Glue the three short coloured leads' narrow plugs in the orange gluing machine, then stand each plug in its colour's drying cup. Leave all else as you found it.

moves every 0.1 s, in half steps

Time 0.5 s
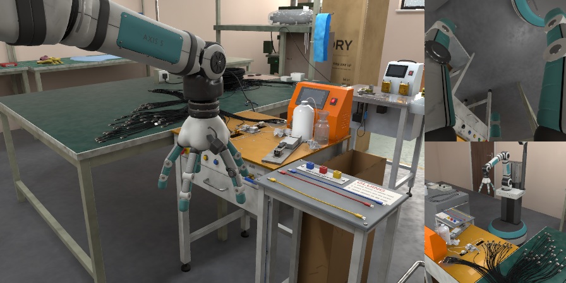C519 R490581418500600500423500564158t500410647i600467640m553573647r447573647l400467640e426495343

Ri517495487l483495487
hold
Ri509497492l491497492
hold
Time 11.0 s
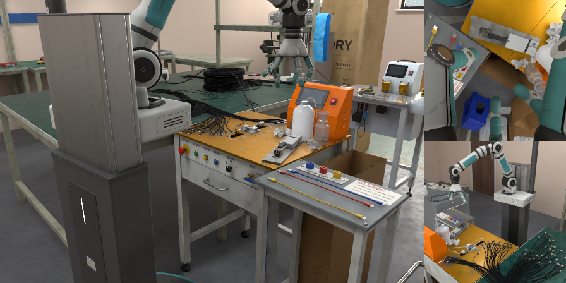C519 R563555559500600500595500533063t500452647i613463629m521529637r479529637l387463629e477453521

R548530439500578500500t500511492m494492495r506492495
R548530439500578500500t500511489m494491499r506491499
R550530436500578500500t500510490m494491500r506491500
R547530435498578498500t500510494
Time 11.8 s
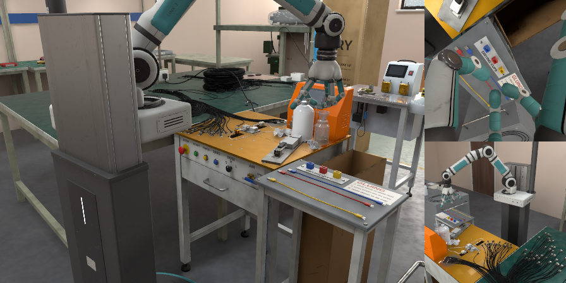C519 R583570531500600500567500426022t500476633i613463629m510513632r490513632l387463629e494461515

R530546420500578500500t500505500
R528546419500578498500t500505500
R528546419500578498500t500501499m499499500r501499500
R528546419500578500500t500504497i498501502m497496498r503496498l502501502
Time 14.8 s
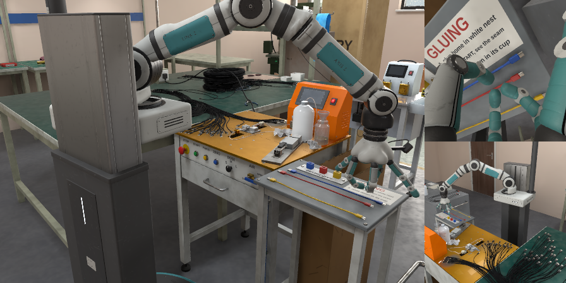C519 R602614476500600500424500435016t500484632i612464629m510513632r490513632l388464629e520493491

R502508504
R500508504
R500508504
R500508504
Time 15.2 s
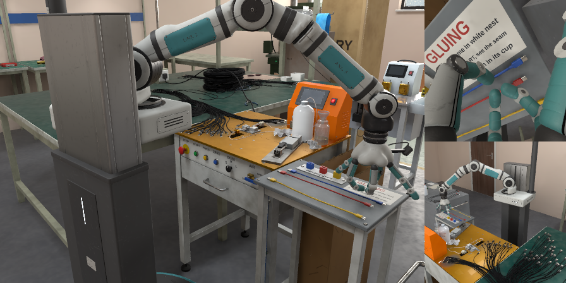C519 R603617477499600500424499435016t500484632i612464629m510513632r490513632l388464629e521495492

R500508502500502500500
R502508502
R500508502
R498508502
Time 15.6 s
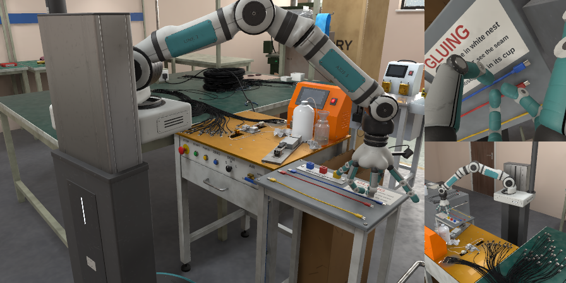C519 R603619478499600500423499436016t500484632i612464629m510513632r490513632l387464629e522497492

R498510500
R498496500
Rl501499501
Rl501498501
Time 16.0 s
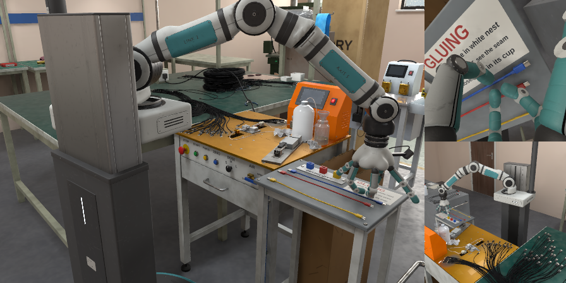C519 R604619477499600500423499436016t500484632i612464629m510513632r490513632l387464629e522497492

hold
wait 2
Rt500502500m499499500r501499500
Rt500505500m497497500r503497500l500499499
Rt500505500
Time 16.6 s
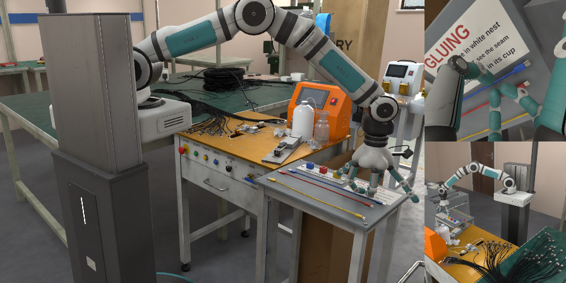C519 R603619478499600500423499436013t500486633i612464629m509512632r491512632l388464630e522497492

Rt500505500m497496500r503496500
Rt500505500m497496500r503496500
Rt500505500m497496500r503496500
Rt500505500m496496500r504496500
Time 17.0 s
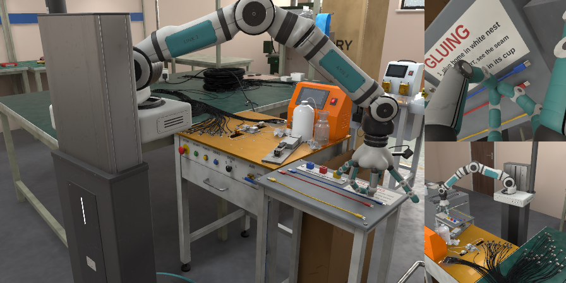C519 R603619478499600500423499436003t500493633i612464629m507508633r493508633l387464629e522497492

Rm495495501r505495501
Rt500502499m497498498r503498498l500500501
Rt500504497i496501503m496497496r504497496l502500502
R498496502i494502505l504501504
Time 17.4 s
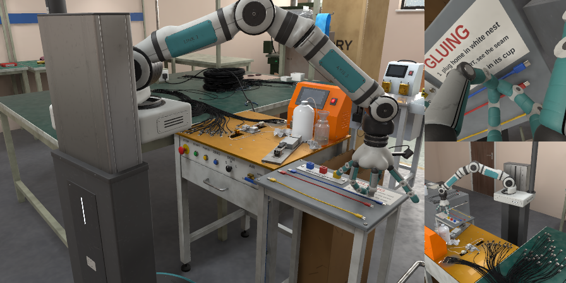C519 R604619478499600500423499436000t500494633i611464630m506506635r494506635l387464629e522497492

R498492502l506501505
R498488500i496501503l506501505
R498482498t500503498i496501503l505501504
R496474498i496501503l504501503
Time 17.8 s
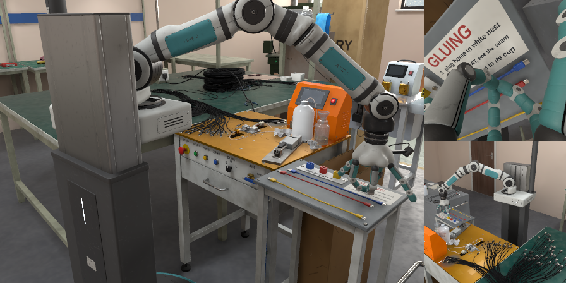C519 R604617478499600500423499436000t500495633i606466635m506506634r493506634l394465635e521496492

R496466500i497501503l503501502
R498462500i497501502l503501502
R498458500
R498458500l502501501
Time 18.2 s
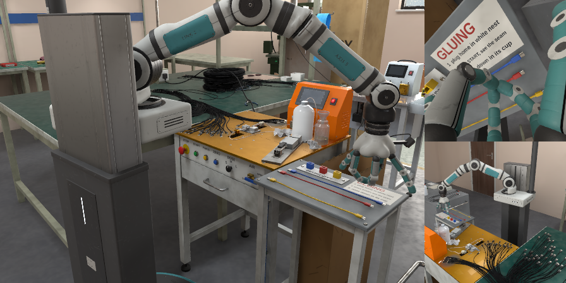C519 R603609478499600499423499436000t500495633i601467638m506506634r493506634l397467637e519492492

R498474500
hold
R498498498
hold
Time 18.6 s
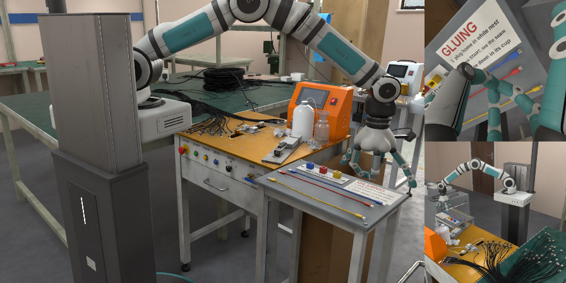C519 R604606478499600500423499436000t500495633i601467638m506506634r493506634l399467638e518490493

Rr504498497
hold
R496496500
hold
R496496500
Rm497497497
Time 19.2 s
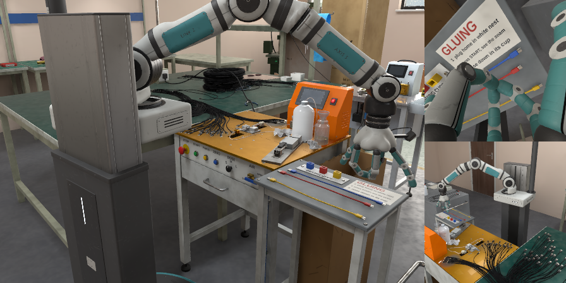C519 R603606478499600500423499436000t500495633i601467638m506506634r494506634l399467638e518490493

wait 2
Rt500500498i502499499m498499497r503499497l498499499
Rt500495499i506498496m500503498r500504498l494498496
Rt500490499i510497492m503506498r497507498l490497492
Rt500490500i509497493m503506499r497507499l491497492
hold
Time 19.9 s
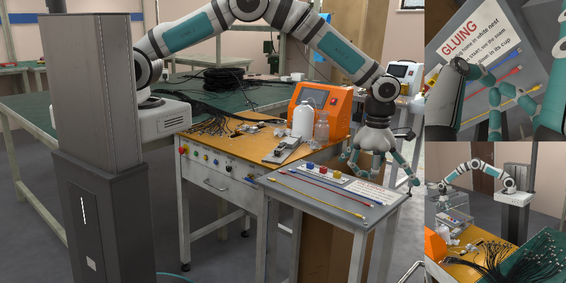C519 R603606478499600500423499436012t500486632i610464631m509511632r492511632l390465631e518490493

hold
hold
hold
R498502498t500501500
R498506498502500498500
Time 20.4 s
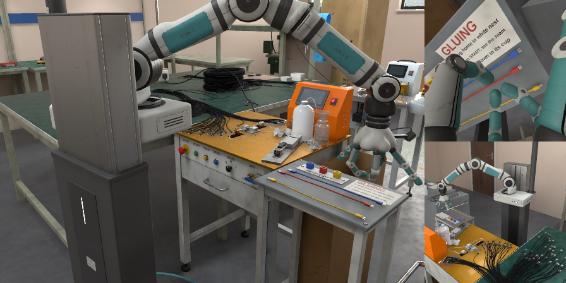C519 R603606478499600500423499436017t500483632i613463629m510513632r490513632l387464629e518490492

R498510498
R498510500
R498510500
R498508500
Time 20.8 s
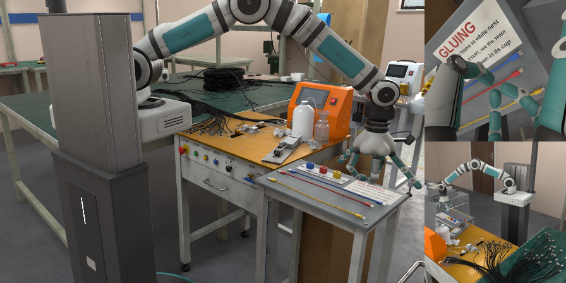C519 R603609478500600500423500436016t500484632i613463629m510513632r490513632l387464629e519491492

hold
R498500500
hold
hold
R498500500
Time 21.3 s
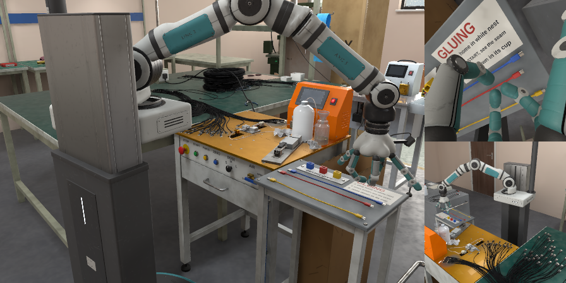C519 R603610478500600500423500436016t500484632i613463629m510513632r490513632l387464629e519492492

R498504500
R498508500
R498510500
R498508500
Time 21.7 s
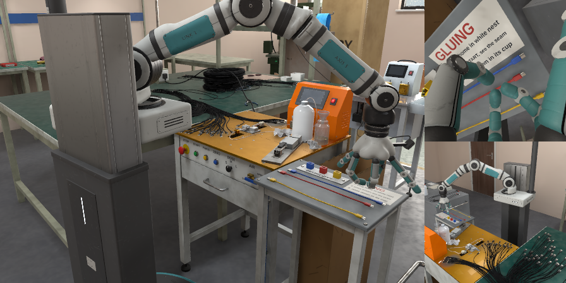C519 R603612478500600500423500436016t500484632i613463629m510513632r490513632l387464629e519493492

R498508500
R498508500
R498510498
R498508498
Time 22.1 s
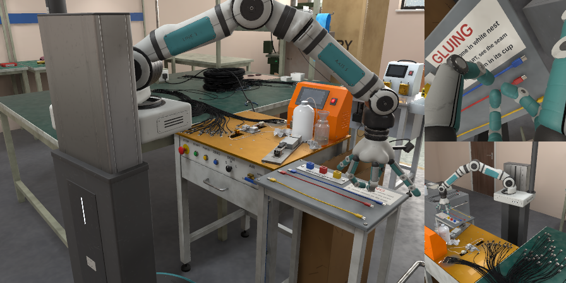C519 R603615477500600500423500436016t500484632i613463629m510513632r490513632l387464629e520494492

R496510500
R496510500
R498510500
R500508500
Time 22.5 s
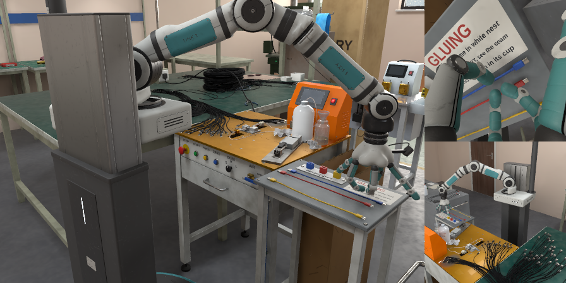C519 R603617478500600500423500436016t500484632i613463629m510513632r490513632l387464629e521496492

R498508500
R496508500
R496508500
R498510500l501500501
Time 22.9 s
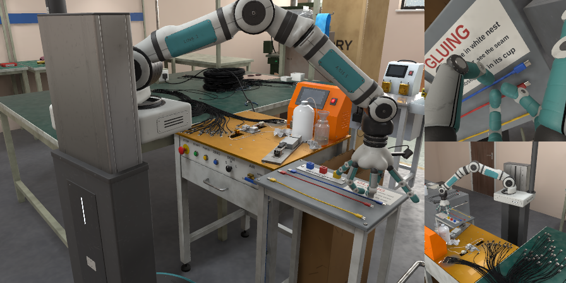C519 R603619478500600501423501436016t500484632i613463629m510513632r490513632l387464628e521497492

R498510500
R498498500500500500500l501500502
Rl501499502
Rl502499502
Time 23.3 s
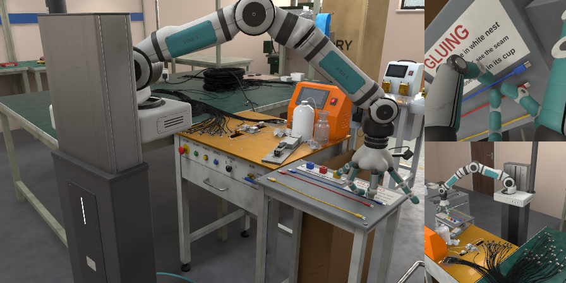C519 R603619477500600502423501436016t500484632i613463629m510513632r490513632l387464629e522498491

Rl501499501
Rl501499501
Rl502499501
Rm499500500l500498499
R498498500496502498500t500504500m497497500r502497500l499499499
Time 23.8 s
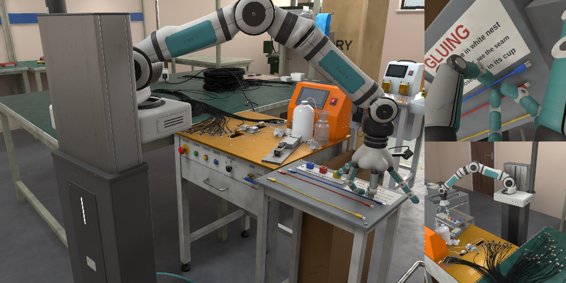C519 R603619478500600501424501436016t500484632i613463629m510513632r490513632l388464630e522497491

Rm497496500r503496500
Rt500505500m497496500
Rt500505500m497496500r503496500
Rt500505500m497496500r503496500
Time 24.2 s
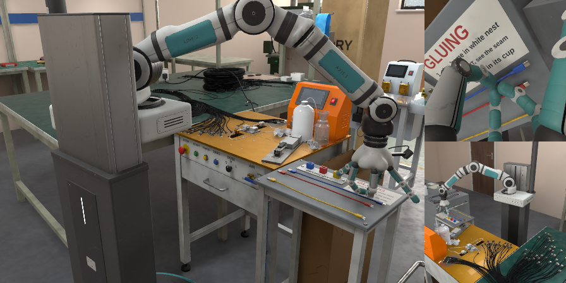C519 R604619477500600500423500436006t500490632i613463629m507509633r493509633l387464629e521497492

Rt500505500m496495500r503496500
Rt500504500m495495501r504495500
Rt500501500m498499499r502499499
Rt500503498i498501502m496497497r504497497l502499501
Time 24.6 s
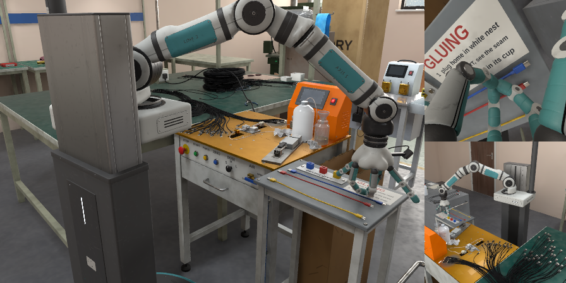C519 R604619477500600500423500436000t500493634i613463629m506505636r493506635l387464629e521497492

Ri496501504l504500503
R496496502i495502504l505500504
R498492502m496497497l506501505
R498486500i498501502l506501505
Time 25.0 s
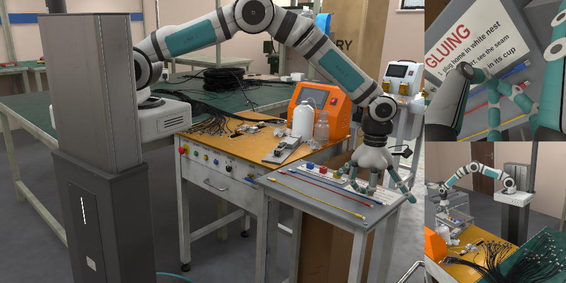C519 R603618478500600500423500436000t500494633i606466635m506505635r493506634l390465632e521497492

R498478500i501500499l506501505
R498470500l505501504
R498464498500500500500l503501502
R498460498i498500501l501500501
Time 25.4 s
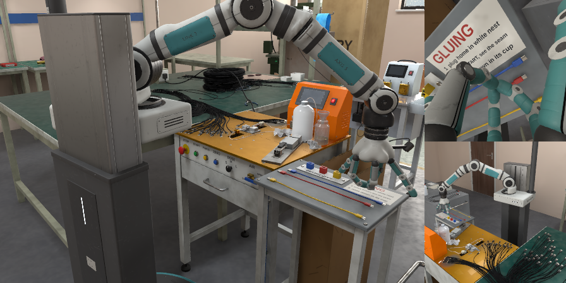C519 R603613478500600500423500436000t500494633i606466635m506505635r493506634l396466637e520493492

R498456498i496501503r503498497l501500500
R498464500i496501503m497497497
Ri497501502l500500499
Rl501501501
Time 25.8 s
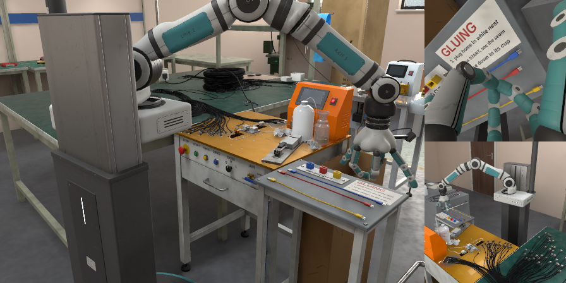C519 R603607478500600500423500436000t500494633i602467638m506505635r493506634l397466637e518490492

hold
hold
Rt500501499i502499499m498499498r502499498l499500499
Rt500495499i506498495m501503498r499503498l494498495
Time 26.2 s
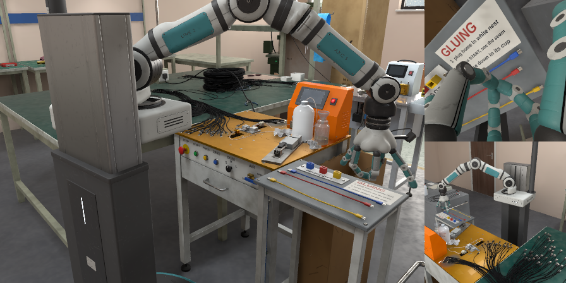C519 R603607478500600500423500436000t500494633i603466637m506505635r493506634l398467638e518490492

Rt500491500i510497492m504507498r497506499l490497492
Rt500491500i509497492m504508498r496507499
Ri506498495m503506500r498505500l494498495
hold
